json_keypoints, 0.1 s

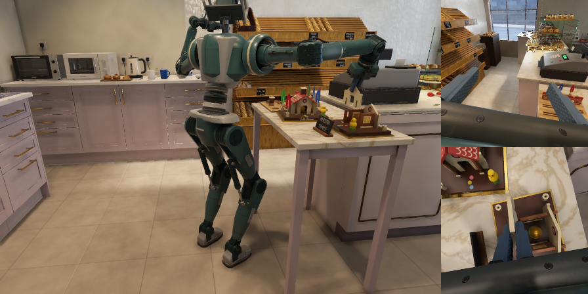R 286 -560 1045, 28 38 -88, 81 -59 0, 7. L 363 352 1353, 91 -39 -12, -41 -88 -24, 110. Base. Camera -1009 -1085 1226, 64 69 -34, 73 -68 -1
{"right": {"points": [252.0, -606.2, 1150.9, 274.8, -552.5, 1045.1, 296.5, -568.3, 1045.2]}, "left": {"points": [253.4, 398.4, 1367.6, 336.4, 294.4, 1337.6, 389.4, 408.8, 1368.9]}, "base": [0.0, 0.0, 0.000]}

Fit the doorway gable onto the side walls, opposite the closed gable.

{"right": {"points": [244.4, -621.3, 1145.8, 267.2, -568.2, 1039.8, 288.7, -583.9, 1039.9]}, "left": {"points": [253.5, 398.6, 1367.5, 336.6, 294.6, 1337.5, 389.6, 409.1, 1368.8]}, "base": [0.0, 0.1, 0.000]}
